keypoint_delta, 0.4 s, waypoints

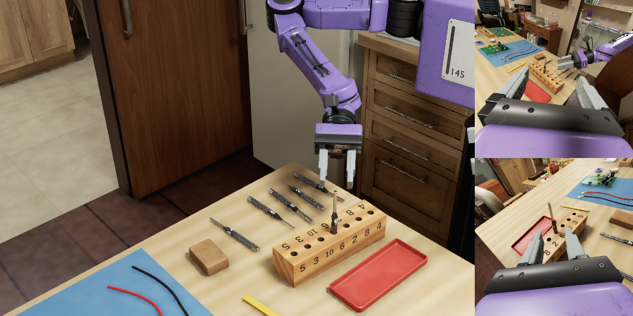R 154 728 1007, -15 40 -91, -99 0 16, 43. L 381 608 909, -94 24 23, 24 2 97, 94. Camera 862, -3 55 83, 100 6 0

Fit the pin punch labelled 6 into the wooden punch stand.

R505460531500500500500500499 L500500500500500500500500500
